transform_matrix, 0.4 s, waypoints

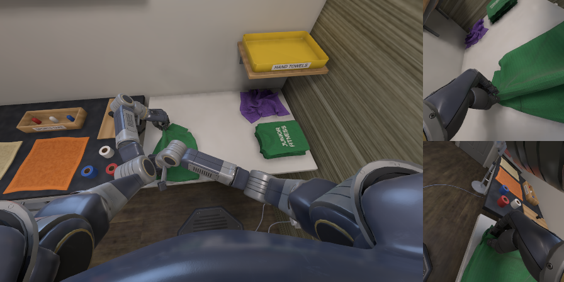R 331 213 881, 0 4 -100, 18 98 4, 2, tips 14 34 125, 21 51 126, 3 52 127, -13 47 122, -28 49 109. L 582 196 875, 4 5 -100, -26 96 4, 0, tips 15 -38 125, 22 -52 126, 4 -49 126, -12 -47 121, -27 -49 109. Base. Head -6 60. Camera 100 -6 1536, 49 -5 -87, -11 -99 0
right matrix: -0.985 0.175 -0.001 0.331 0.175 0.984 0.041 0.213 0.008 0.040 -0.999 0.881; gripper: 0.002; thumb: 0.014 0.034 0.125; index: 0.021 0.051 0.126; middle: 0.003 0.052 0.127; ring: -0.013 0.047 0.122; little: -0.028 0.049 0.109
left matrix: -0.965 -0.260 0.045 0.582 -0.258 0.965 0.051 0.196 -0.056 0.037 -0.998 0.875; gripper: 0.000; thumb: 0.015 -0.038 0.125; index: 0.022 -0.052 0.126; middle: 0.004 -0.049 0.126; ring: -0.012 -0.047 0.121; little: -0.027 -0.049 0.109
base: 0.000 0.000 0.000
head: -0.106 1.048

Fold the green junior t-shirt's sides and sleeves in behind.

right matrix: -0.985 0.175 -0.001 0.331 0.175 0.984 0.040 0.215 0.008 0.039 -0.999 0.876; gripper: 0.000; thumb: 0.022 0.082 0.097; index: 0.018 0.025 0.112; middle: 0.006 0.035 0.117; ring: -0.012 0.046 0.121
left thumb: 0.022 -0.085 0.097; index: 0.018 -0.025 0.112; middle: 0.005 -0.035 0.118
